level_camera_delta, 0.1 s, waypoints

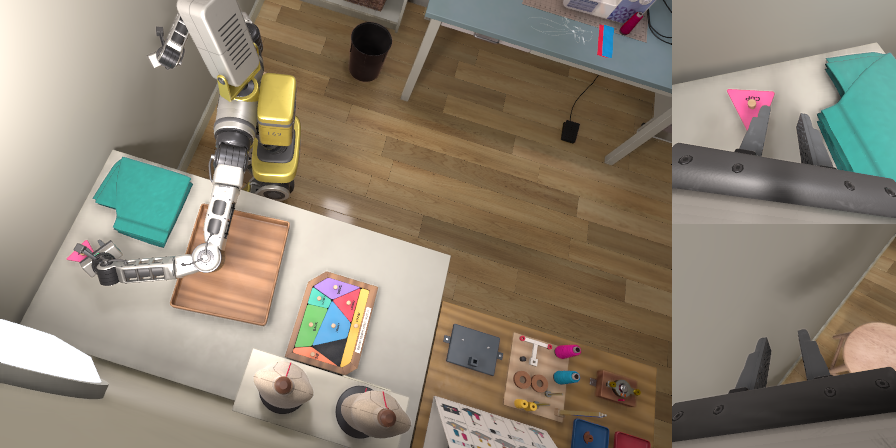R -507 1534 1206, -37 72 59, 84 -1 54, 33. L -625 1544 446, -51 66 55, 74 0 68, 33. Base. Camera 1648, 10 94 34, 99 -10 0

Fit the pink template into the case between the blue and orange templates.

R500499500500501500500 L487508497501480502500 B501500500
